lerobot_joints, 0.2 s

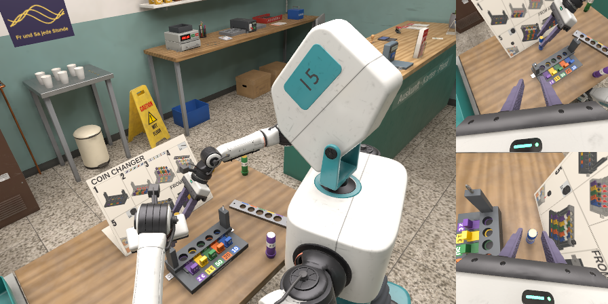R joints 85 29 -91 83 -92 49 -4, 602 -11 83, 32 50 -80, 84 -54 0, 52. L joints 75 66 -47 124 -88 86 16, 450 213 242, 42 -35 -84, -65 -76 0, 44. Torso joints 315. Base. Camera -29 600 878, 46 -71 -53, -86 -51 -6
{"right_j1.pos": 85.0, "right_j2.pos": 28.8, "right_j3.pos": -91.4, "right_j4.pos": 83.2, "right_j5.pos": -91.7, "right_j6.pos": 49.1, "right_j7.pos": -3.8, "right_grip.pos": 40, "left_j1.pos": 75.0, "left_j2.pos": 66.3, "left_j3.pos": -47.1, "left_j4.pos": 124.2, "left_j5.pos": -88.0, "left_j6.pos": 85.6, "left_j7.pos": 16.1, "left_grip.pos": 34, "t1.pos": 315.4, "forward.pos": 0.0, "left.pos": 0.0, "turn_left.pos": 0.0}

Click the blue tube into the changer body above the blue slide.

{"right_j1.pos": 84.6, "right_j2.pos": 28.1, "right_j3.pos": -91.5, "right_j4.pos": 82.2, "right_j5.pos": -91.3, "right_j6.pos": 48.7, "right_j7.pos": -4.8, "right_grip.pos": 40, "left_j1.pos": 75.1, "left_j2.pos": 66.2, "left_j3.pos": -47.0, "left_j4.pos": 124.1, "left_j5.pos": -87.9, "left_j6.pos": 85.8, "left_j7.pos": 16.2, "left_grip.pos": 34, "t1.pos": 314.6, "forward.pos": 0.0, "left.pos": 0.0, "turn_left.pos": 0.0}
